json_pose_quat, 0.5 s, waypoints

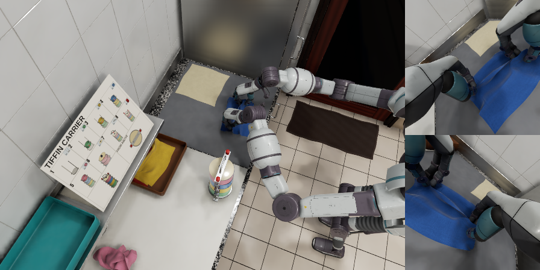R 848 -221 21, 0 0 -100, 98 19 0, 18, tips 21 36 154, 29 76 155, 6 73 155. L 848 -40 40, 0 0 -100, -98 19 0, 0, tips 24 -56 150, 29 -73 153, 5 -59 154. Base. Camera 629 892 1519, 20 -47 -86, -92 -39 0
{"right": {"position": [0.848, -0.221, 0.021], "rotation": [0.000, 0.637, 0.771, 0.002], "gripper": 0.018, "thumb": [0.021, 0.036, 0.154], "index": [0.029, 0.076, 0.155], "middle": [0.006, 0.073, 0.155]}, "left": {"position": [0.848, -0.040, 0.040], "rotation": [0.001, 0.638, -0.770, 0.000], "gripper": 0.000, "thumb": [0.024, -0.056, 0.150], "index": [0.029, -0.073, 0.153], "middle": [0.005, -0.059, 0.154]}, "base": [0.000, 0.000, 0.000]}

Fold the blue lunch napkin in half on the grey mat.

{"right": {"position": [0.846, -0.221, 0.017], "rotation": [0.001, 0.634, 0.773, 0.005], "gripper": 0.000, "thumb": [0.022, 0.046, 0.153], "index": [0.029, 0.064, 0.154], "middle": [0.006, 0.063, 0.154]}, "left": {"position": [0.849, -0.040, 0.040], "rotation": [-0.005, 0.638, -0.770, 0.002], "thumb": [0.024, -0.070, 0.144], "index": [0.030, -0.065, 0.150], "middle": [0.006, -0.053, 0.150]}}
